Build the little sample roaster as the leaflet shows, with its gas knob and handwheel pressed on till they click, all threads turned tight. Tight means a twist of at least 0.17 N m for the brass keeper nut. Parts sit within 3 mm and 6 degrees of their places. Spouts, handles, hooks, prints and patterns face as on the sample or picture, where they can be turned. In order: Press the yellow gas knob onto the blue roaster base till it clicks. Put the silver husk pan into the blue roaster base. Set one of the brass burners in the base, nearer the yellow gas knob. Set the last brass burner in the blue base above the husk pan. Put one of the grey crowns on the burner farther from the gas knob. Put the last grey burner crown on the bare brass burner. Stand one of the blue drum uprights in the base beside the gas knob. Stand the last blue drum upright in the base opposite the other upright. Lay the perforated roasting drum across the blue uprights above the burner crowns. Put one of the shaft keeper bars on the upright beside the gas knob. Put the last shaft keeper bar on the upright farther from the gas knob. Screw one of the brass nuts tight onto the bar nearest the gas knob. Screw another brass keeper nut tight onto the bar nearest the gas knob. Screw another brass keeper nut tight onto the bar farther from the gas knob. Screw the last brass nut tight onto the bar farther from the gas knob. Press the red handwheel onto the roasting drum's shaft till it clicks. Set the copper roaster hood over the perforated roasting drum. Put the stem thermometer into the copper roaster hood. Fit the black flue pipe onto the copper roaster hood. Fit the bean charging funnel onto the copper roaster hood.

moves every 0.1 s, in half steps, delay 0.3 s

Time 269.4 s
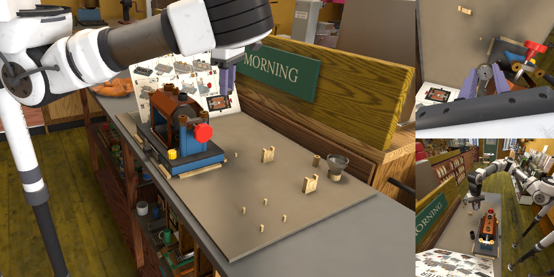C527 R515571458501600500449501414030e513510367

R403468523
R413476520500498500500
R439494513
R467508509
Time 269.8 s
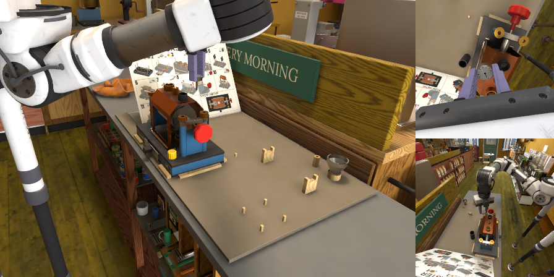C527 R494563463501600500449501414030e514508374

R488512504
R497506501
hold
hold
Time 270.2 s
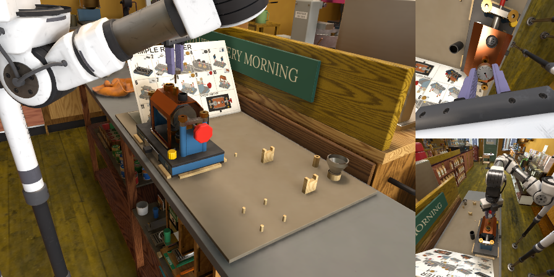C527 R481561465502600500450501413030e513504381

R503500499499500502500
R504502500
R507506498
R504508500
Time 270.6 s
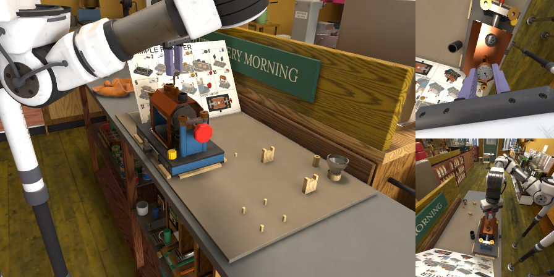C527 R481562465501600500450501413030e513505381

R500510500
R498512499
R500512500
R500512500
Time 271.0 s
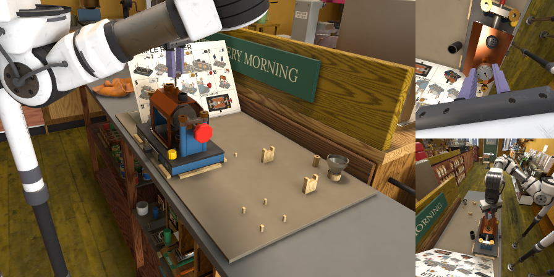C527 R482563465500600500450500413030e514505380

R500512500
R500510500
hold
hold
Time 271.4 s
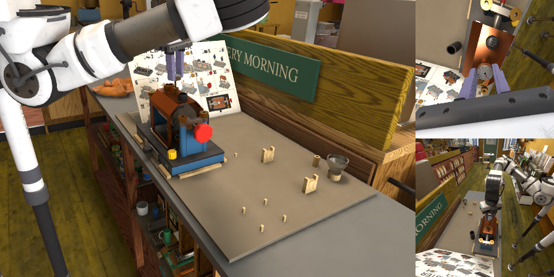C527 R481565465501600500450500413030e514506381

hold
R500512500
R500524500
R500528500
R500522500
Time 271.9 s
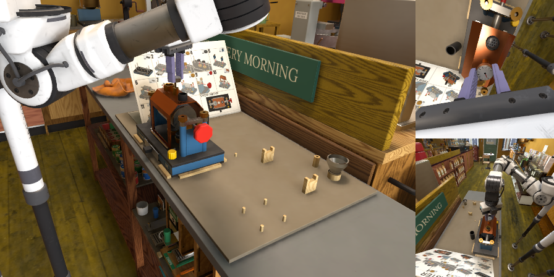C527 R481566465501600500450500413030e514507381

R500512500
hold
hold
R500500500
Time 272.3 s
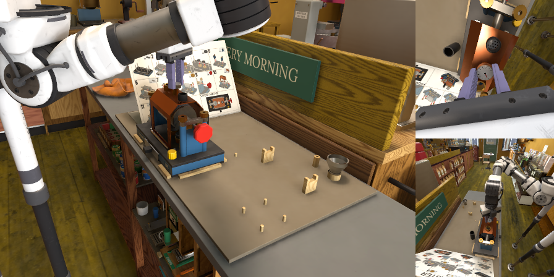C527 R481571465500600500450500413030e515508381

hold
hold
hold
R500500500500500500514
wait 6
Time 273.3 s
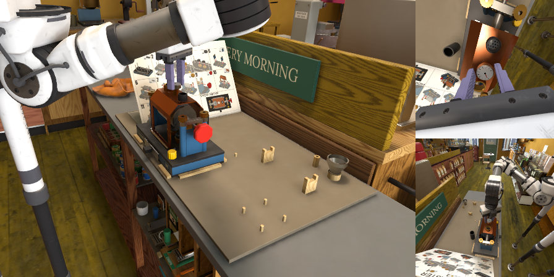C527 R481571465501600500450500413043e515508381

hold
R502484501
R507470505500498500509
R526470527502488501500
R548482553502478501500
R570492574500470500500
R576502581500464500500
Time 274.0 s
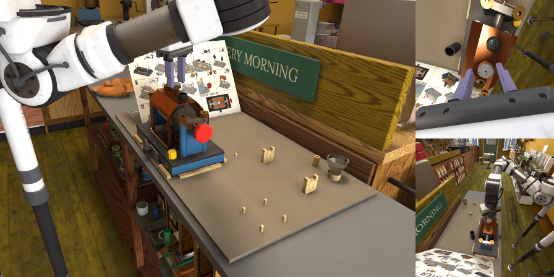C527 R482568466501600500451500413044e514507381

R570526574500462500500
R558556561500462500500
R537586538501468498500
R516606519501474498500e514564514
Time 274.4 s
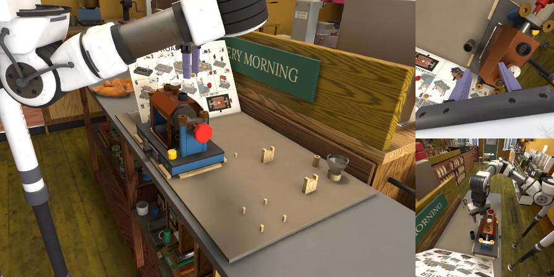C527 R494566479500600500468500405053e516510390

R504608506501478498500
R499598502500482500500
R500574500
R498550499502496501500
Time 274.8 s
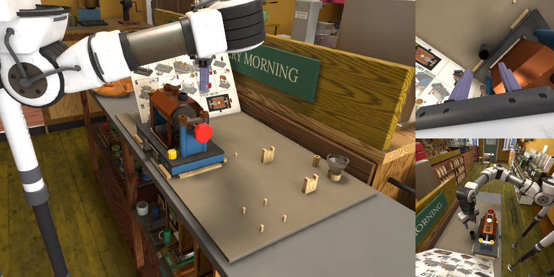C527 R502581487500600500490500401053e518520398

R500524500503498499500
hold
hold
hold
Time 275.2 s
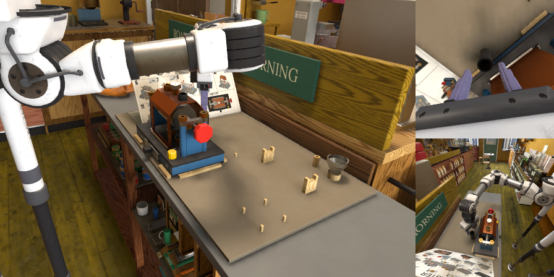C527 R502596487499600500498500400053e519529398

R500510500
R500522500498500499500
R498536499
R500540500
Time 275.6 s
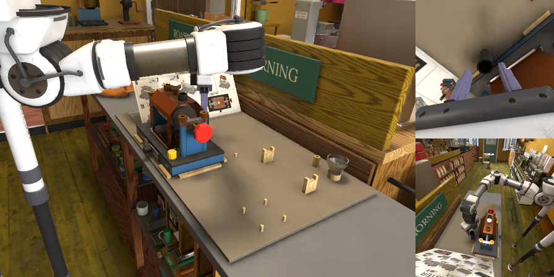C527 R502598487500600501499501400053e519529398

R501536498
R501526498
R500514500500498500500
hold
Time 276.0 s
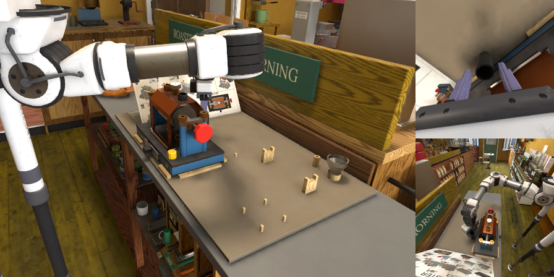C527 R502605487500600500499500400053e519532399

R500500500
R501500498500500500460
R500500500500500500460
R500500500500500500460
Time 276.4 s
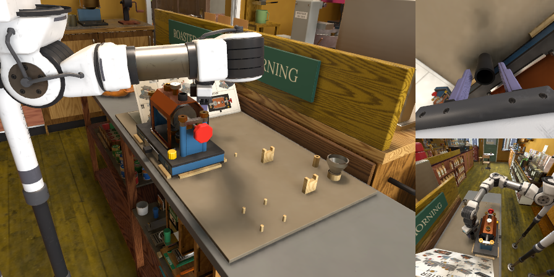C527 R502607487500600500500500400053e519534399

hold
R500500500500500500460
R500498500500500500463
hold
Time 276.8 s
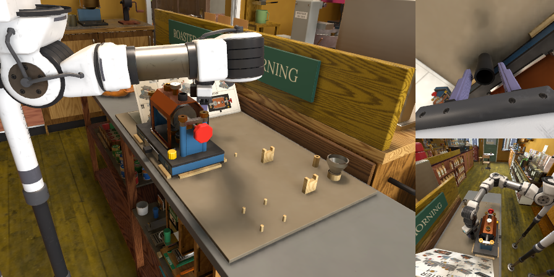C527 R502607487500600500500500400044e519534399

hold
R500500500
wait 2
R500482500
R500462500
R500432500
R500410500
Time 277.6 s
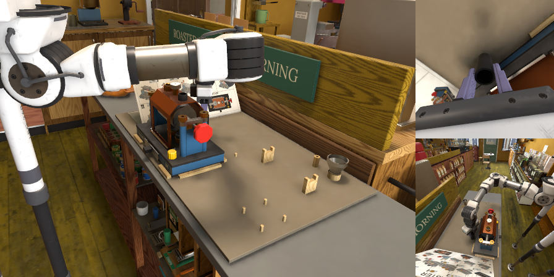C527 R502607487500600500500500400034e519534399

R499392502
R499384502
R500382500
R500380500e487448499
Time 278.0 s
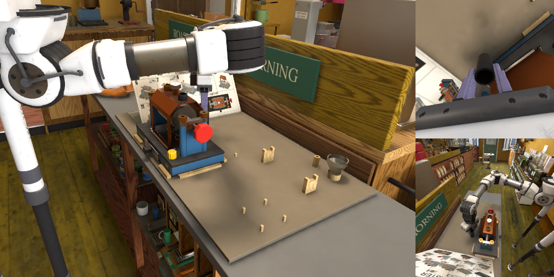C527 R502595487500600500500500400034e519527398

R500382500e486452503
R497384497
R490388481
R481400460
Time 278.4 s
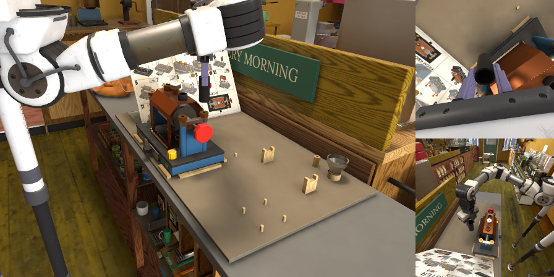C527 R502572487500600500500500400034e517516398

R469434430
R458472409
R450494395e500500410
R450504395
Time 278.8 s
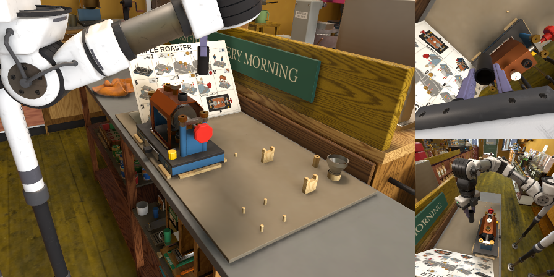C527 R501552485500600500500500400034e514506395

R458520409
R468538432
R482546463
R492542486
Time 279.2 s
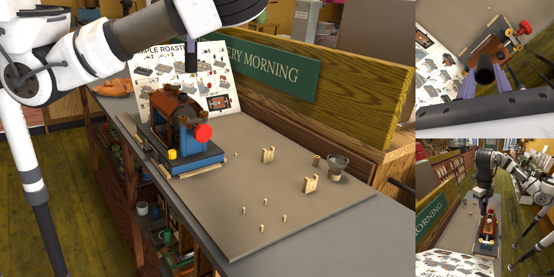C527 R491546465501600500500500400034e513504378

R499524497
hold
R500500500
hold
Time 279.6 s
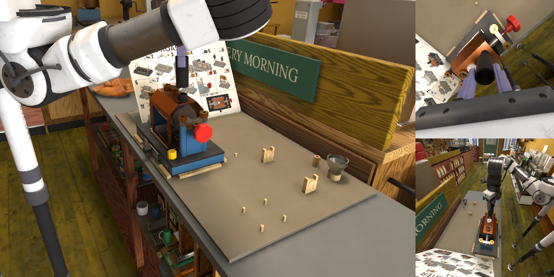C527 R487553455500600500500500400034e513507369

hold
R500502500
R501506498
R501510498
R501512498500502500500
R500512500
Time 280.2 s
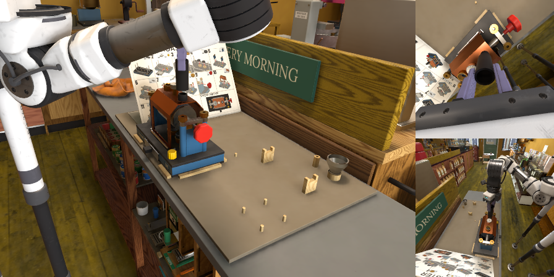C527 R487555455500600500500500400034e513508369

R500512500
R500512500
R500512500
R500512500
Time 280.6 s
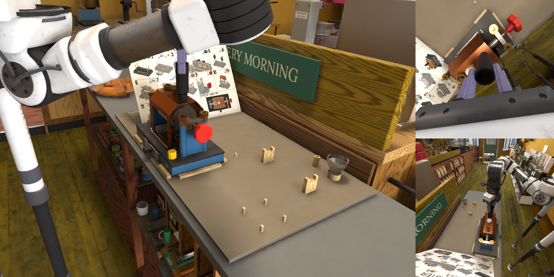C527 R487557455500600500499500400034e513509369

R500512500
R500512500
R500512500
R500512500
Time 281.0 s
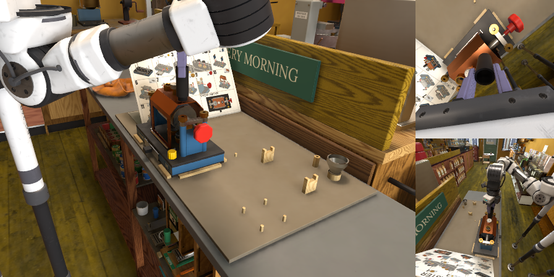C527 R487559455500600500499500400034e514510369

R500510500
hold
hold
R500500500
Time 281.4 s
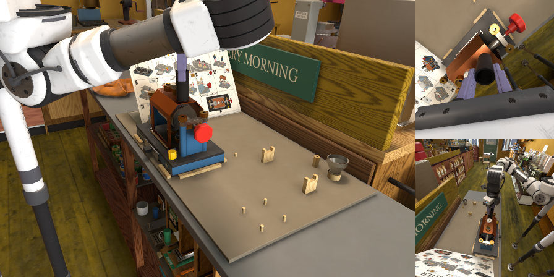C527 R487562455500600500499500400034e514511369

hold
hold
hold
R500500500500500500514
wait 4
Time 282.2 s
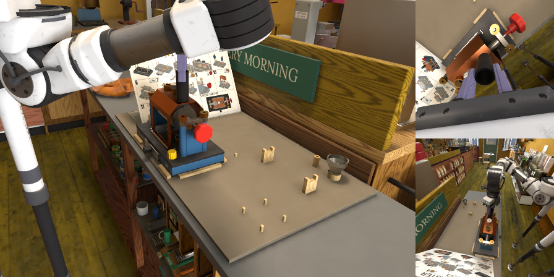C527 R487562455500600500499500400034e514511368

hold
R500486500
R504474500
R526474493500504500500
R554488487500508500526
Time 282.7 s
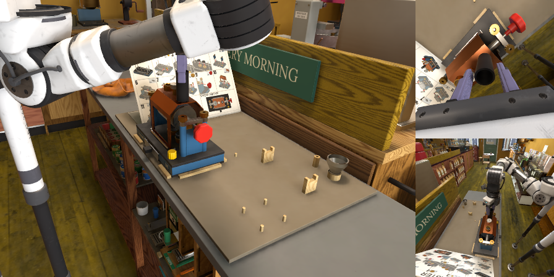C527 R487562455500600500499500400048e514511369

R581510480500512500500
R595528477500512500500
R601540472500514500500
R600542474500514500500e501536468
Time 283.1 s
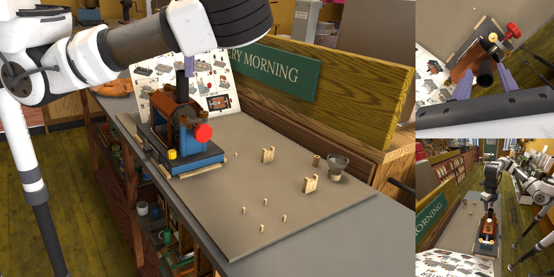C527 R492558454500600500496500400048e513510366

R600544474498514499500e503538475
R599544476498514499500e503532482
R600544474501514498500
R600542474501514498500
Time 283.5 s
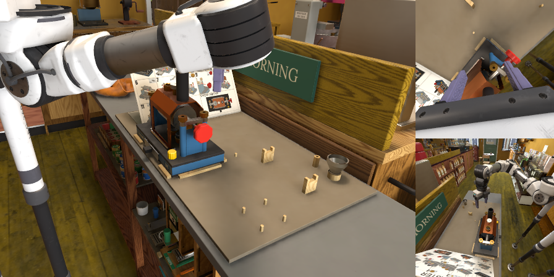C527 R514566448499600500486500401074e513515359

R600542474501514498500
R599542476500514500500
R601542477501514498500
R599542476501514498500
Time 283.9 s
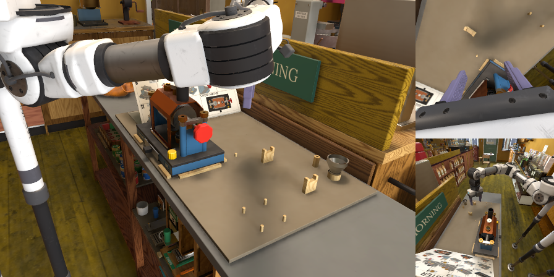C527 R531574444499600500478500403074e513522355

R599542476501514498500
R599542476500514500500
R599544476498514499500
R599542476499514497500
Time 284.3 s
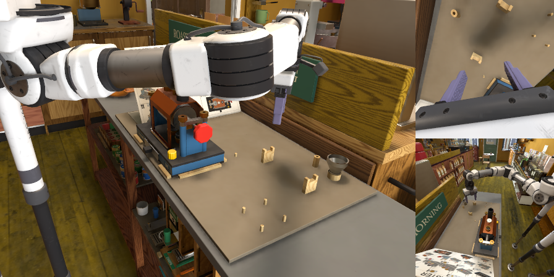C527 R554583438499600500467500406074e514526356

R599542476501514498500
R599542476501514498500
R590542477501514498500
R577540483501512498500
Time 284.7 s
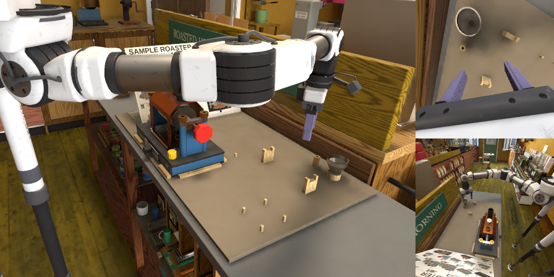C527 R574592434499600499458499409074e517531362

R551536490
R527532497
R508520501501502498500
hold
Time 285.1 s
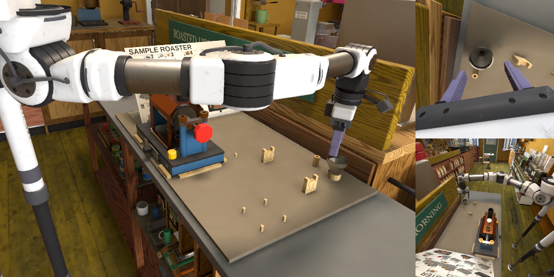C527 R591600429499600500450499413074e519537372

hold
hold
hold
R500506500
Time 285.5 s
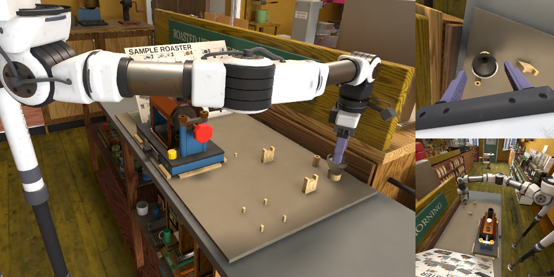C527 R593604429500600500449500414074e520539375

R500516500
R500526500
R502530501
R502526501
R502518501
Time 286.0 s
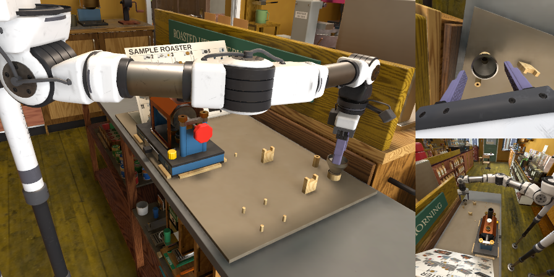C527 R593606429500600500449500414074e520540375

R500510500498498499500
hold
hold
R500500500500500500460
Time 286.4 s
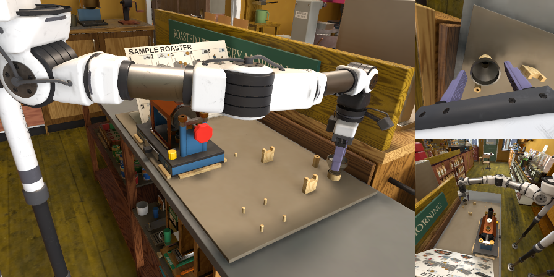C527 R593610429500600500449500414074e520542376

R500500500500500500460
R500500500500500500460
hold
R500500500500500500460
R500500500500500500460
R500500500500500500490
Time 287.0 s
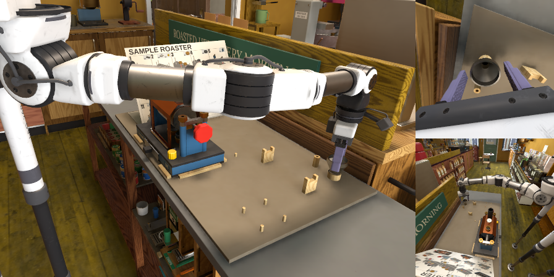C527 R593611429500600499450499413065e520543376

R500500500500500500490
R500500500500500500490
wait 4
R500484500
R498462499
R497432501
R494410504
R486394509
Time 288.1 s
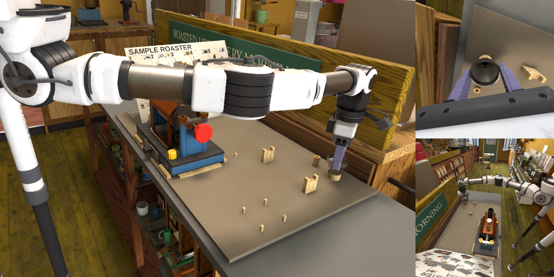C527 R593610429500600499450499413054e520542376

R478388513
R475386516
R475386516
R480386512
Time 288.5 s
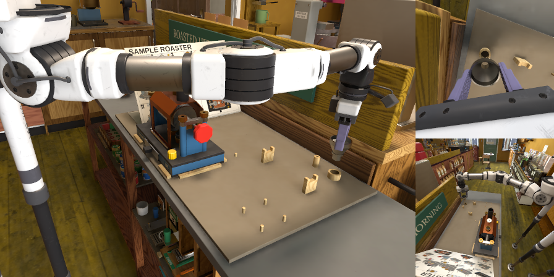C527 R592594430500600499450499413054e520534375

R482386512
R471400525
R452422546e491468512
R434456565
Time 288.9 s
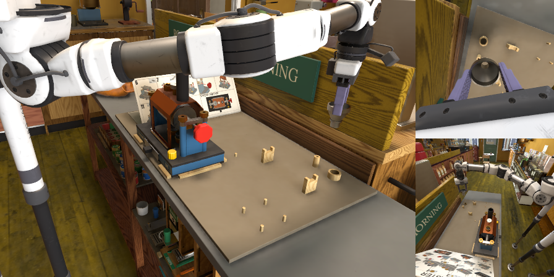C527 R587571433500600499450499413054e518522374

R423480577
R417496582
R415500581
R414502578
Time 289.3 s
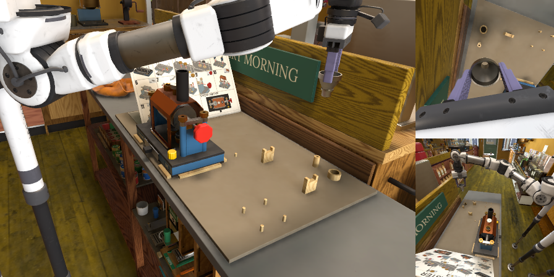C527 R578555440500600499450499413054e517515377

R412500578
R408500572
R403500563
R397500555
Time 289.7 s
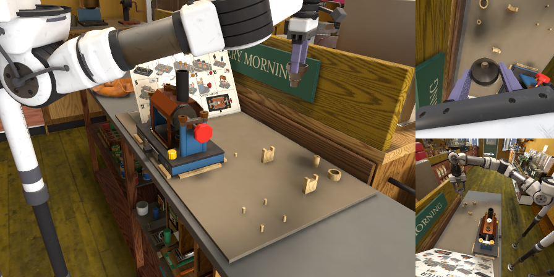C527 R561554456501600499450499414054e516513380

R394498547
R391498539
R388500530
R385500520e497492507
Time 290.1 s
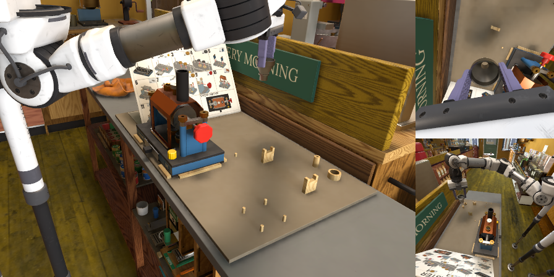C527 R545554468501600499450500413054e516511384

R384500511e497492507
R383500504e497490507
R382500501499500502500
R382500500
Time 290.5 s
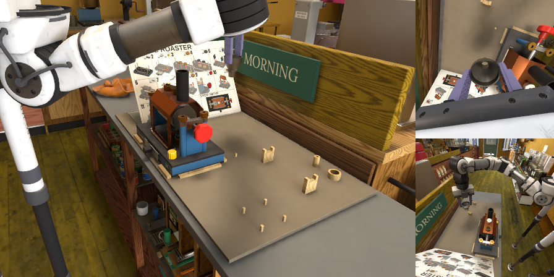C527 R520554476501600499450500413054e515508386

R383500498
R392504497
R405508497
R434516500
